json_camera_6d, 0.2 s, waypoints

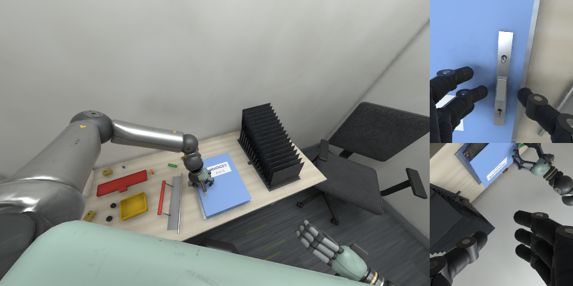R 310 287 484, -56 -43 71, -71 -19 -68, 32, tips 0 -26 145, 23 23 147, 0 24 147, -23 24 146. L -71 214 757, 7 62 78, -94 31 -16, 34, tips 0 28 145, 23 -40 146, 0 -24 147, -23 -40 147. Base. Head 10 50. Camera 796, 0 -64 -77
{"right": {"position": [0.310, 0.287, 0.484], "rotation": [-0.425, 0.881, 0.206, -0.713, -0.186, -0.676], "gripper": 0.032, "thumb": [0.000, -0.026, 0.145], "index": [0.023, 0.023, 0.147], "middle": [0.000, 0.024, 0.147], "ring": [-0.023, 0.024, 0.146]}, "left": {"position": [-0.071, 0.214, 0.757], "rotation": [0.342, 0.720, -0.604, -0.937, 0.312, -0.160], "gripper": 0.034, "thumb": [0.000, 0.028, 0.145], "index": [0.023, -0.040, 0.146], "middle": [0.000, -0.024, 0.147], "ring": [-0.023, -0.040, 0.147]}, "base": [0.000, 0.000, 0.000], "head": [0.176, 0.872]}

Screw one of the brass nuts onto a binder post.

{"right": {"position": [0.309, 0.288, 0.484], "rotation": [-0.424, 0.882, 0.206, -0.714, -0.186, -0.675], "gripper": 0.032, "thumb": [0.000, -0.026, 0.145], "index": [0.023, 0.022, 0.146], "middle": [0.000, 0.023, 0.147], "ring": [-0.023, 0.024, 0.146]}, "left": {"position": [-0.071, 0.194, 0.734], "rotation": [0.342, 0.720, -0.605, -0.936, 0.317, -0.152], "gripper": 0.034, "thumb": [0.000, 0.027, 0.145], "index": [0.023, -0.041, 0.146], "middle": [0.000, -0.023, 0.147], "ring": [-0.023, -0.040, 0.147]}, "base": [0.000, -0.001, 0.000], "head": [0.172, 0.868]}
